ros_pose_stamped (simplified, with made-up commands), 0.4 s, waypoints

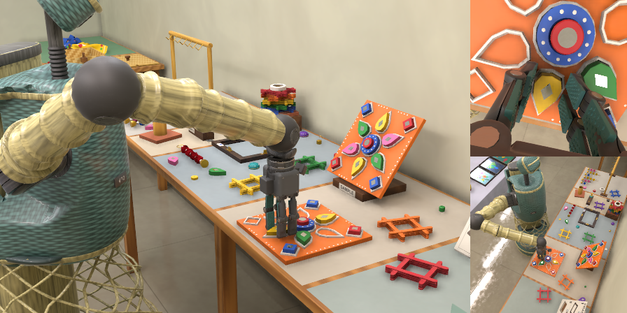R 659 -45 835, 0 0 -100, 73 -68 0, 40. Base. Camera 1026 -1325 1487, -33 88 -34, 94 34 -3
pose: {position: {x: 0.6591, y: -0.0449, z: 0.8349}, orientation: {x: 0.917, y: 0.400, z: -0.001, w: 0.001}}
gripper: {position: 0.0399}
base: {forward: 0.0000, left: 0.0000, turn_left: 0.000}

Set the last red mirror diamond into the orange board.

pose: {position: {x: 0.6588, y: -0.0447, z: 0.9025}, orientation: {x: 0.917, y: 0.400, z: -0.001, w: 0.001}}
